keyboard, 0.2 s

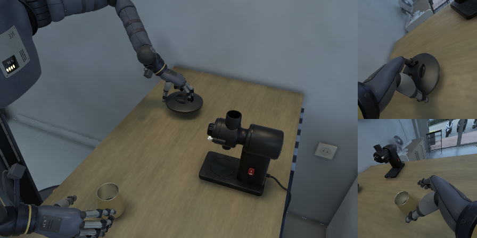R -209 614 431, 31 62 72, 92 0 -40, 96, tips 15 -10 124, 21 104 125, 4 104 125, -12 104 122, -28 103 103. L 3 668 987, 8 100 -1, -99 8 7, 88, tips 14 8 124, 23 -94 126, 5 -96 126, -10 -42 56, -22 -42 51. Base. Camera 717, 1 61 79, 100 -1 0

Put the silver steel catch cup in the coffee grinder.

R> d11 f18 w23 i1 q2 x1 L> x15
